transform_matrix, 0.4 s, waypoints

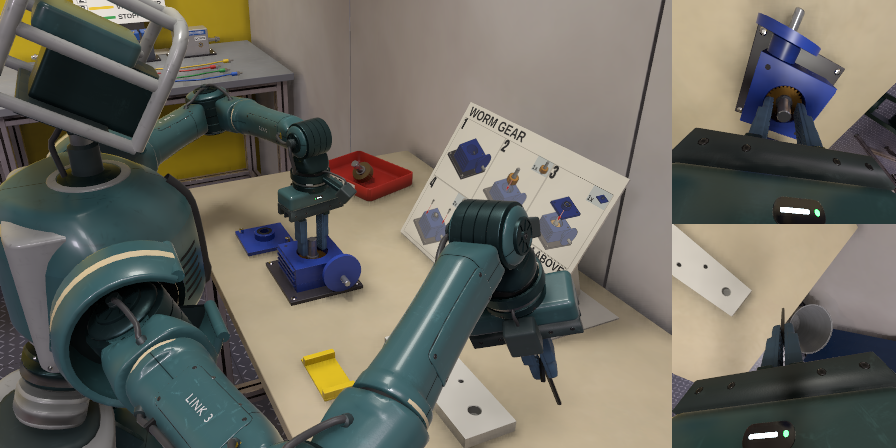R 453 -388 184, 44 0 -90, 74 -57 36, 4. L 384 161 69, -1 1 -100, -98 -21 0, 30. Base. Camera 29 -831 666, 33 82 -47, 92 -38 -2
right matrix: 0.508 0.742 0.437 0.453 0.824 -0.566 0.002 -0.388 0.249 0.359 -0.899 0.184; gripper: 0.004
left matrix: 0.209 -0.978 -0.007 0.384 -0.978 -0.209 0.011 0.161 -0.012 0.004 -1.000 0.069; gripper: 0.030
base: 0.000 0.000 0.000

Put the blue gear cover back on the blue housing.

right matrix: 0.508 0.742 0.438 0.453 0.824 -0.566 0.002 -0.388 0.250 0.359 -0.899 0.184; gripper: 0.000
left matrix: 0.209 -0.978 -0.004 0.372 -0.978 -0.209 0.010 0.210 -0.011 0.002 -1.000 0.106; gripper: 0.064
